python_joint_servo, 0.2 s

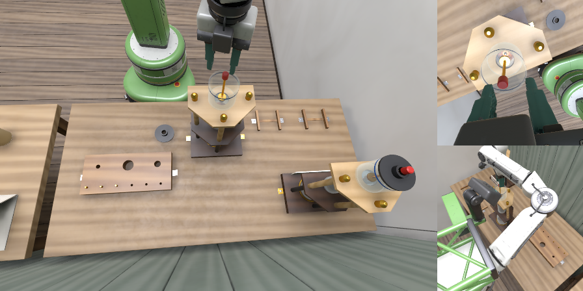R joints -9 105 -82 99 107 -95 118, 656 435 1189, 0 0 -100, -13 -99 0, 40. Torso joints 467. Base. Camera 963 424 1541, -31 4 -95, -7 100 7
arm.servo_j([-0.161, 1.839, -1.425, 1.735, 1.859, -1.664, 2.060])
arm.gripper.move(0.040)
torso.move(0.467)
base.move(0.000, 0.000, 0.000)

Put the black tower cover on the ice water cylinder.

arm.servo_j([-0.030, 1.844, -1.389, 1.882, 1.888, -1.654, 2.082])
arm.gripper.move(0.050)
